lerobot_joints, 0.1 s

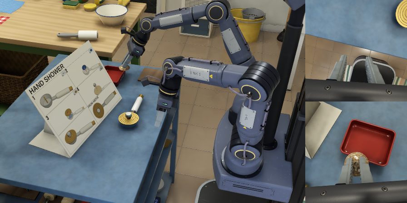R joints -12 35 -19 75 9 43 144, 650 -217 100, 47 21 -85, 41 -91 0, 13. L joints 0 1 22 112 -33 69 -139, 382 203 143, 21 13 -97, 16 -98 -10, 36. Torso joints 369. Base. Camera 131 1280 1030, 20 -78 -59, -97 -25 1
{"right_j1.pos": -11.9, "right_j2.pos": 34.7, "right_j3.pos": -19.3, "right_j4.pos": 74.9, "right_j5.pos": 8.9, "right_j6.pos": 43.4, "right_j7.pos": 144.4, "right_grip.pos": 11, "left_j1.pos": 0.0, "left_j2.pos": 1.3, "left_j3.pos": 22.0, "left_j4.pos": 112.0, "left_j5.pos": -33.3, "left_j6.pos": 68.7, "left_j7.pos": -138.8, "left_grip.pos": 33, "t1.pos": 369.2, "forward.pos": 0.0, "left.pos": 0.0, "turn_left.pos": 0.0}

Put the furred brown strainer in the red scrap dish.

{"right_j1.pos": -11.1, "right_j2.pos": 37.2, "right_j3.pos": -19.6, "right_j4.pos": 70.9, "right_j5.pos": 9.7, "right_j6.pos": 43.6, "right_j7.pos": 145.5, "right_grip.pos": 0, "left_j1.pos": 0.0, "left_j2.pos": 1.3, "left_j3.pos": 22.0, "left_j4.pos": 112.0, "left_j5.pos": -33.2, "left_j6.pos": 68.8, "left_j7.pos": -138.8, "left_grip.pos": 33, "t1.pos": 369.2, "forward.pos": 0.0, "left.pos": 0.0, "turn_left.pos": 0.0}
